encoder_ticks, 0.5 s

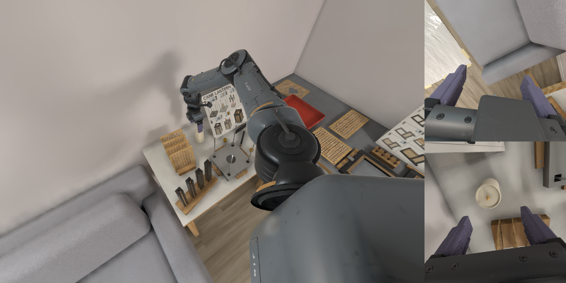R joints 81 82 -123 64 -51 16 41, 305 -719 172, 0 0 -100, -60 80 0, 82. L joints 44 -11 -6 64 -12 -109 23, 634 97 311, 0 0 -100, 0 -100 0, 94. Torso joints 665. Base. Head -86 55. Camera 165 -72 929, 4 -58 -82, -100 -7 0
2969,2980,653,2780,1468,2226,2519,82,2550,1922,1985,2776,1909,803,2312,94,665,0,0,2048,1070,2669

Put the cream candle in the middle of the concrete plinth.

2916,2945,637,2699,1518,2289,2488,82,2550,1922,1985,2775,1909,803,2312,94,665,0,0,2048,1071,2669
